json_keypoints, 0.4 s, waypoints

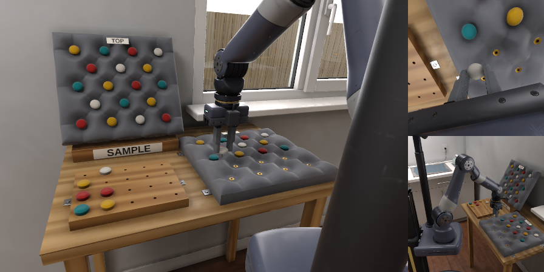R 437 202 77, 0 1 -100, 36 -93 -1, 28. Base. Camera -195 273 359, 93 -2 -37, -1 -100 5
{"arm": {"points": [437.5, 200.5, 196.6, 428.6, 224.1, 76.8, 446.2, 179.0, 76.4]}, "base": [0.0, 0.0, 0.000]}

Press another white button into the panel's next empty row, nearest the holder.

{"arm": {"points": [457.9, 155.5, 196.5, 450.7, 175.3, 76.6, 465.6, 137.0, 76.4]}, "base": [0.1, -0.1, 0.000]}
